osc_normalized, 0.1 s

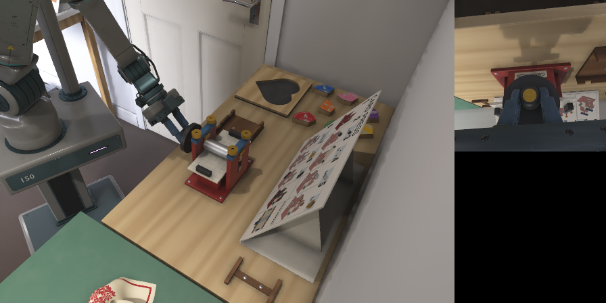R 325 342 91, 65 27 -71, -39 92 -1, 27. Base. Camera 963 11 753, -56 42 -71, 58 82 3

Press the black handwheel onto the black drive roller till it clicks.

[0.004, 0.005, -0.042, 0.007, 0.002, 0.007, 0.98, 0.000, 0.000, 0.000]
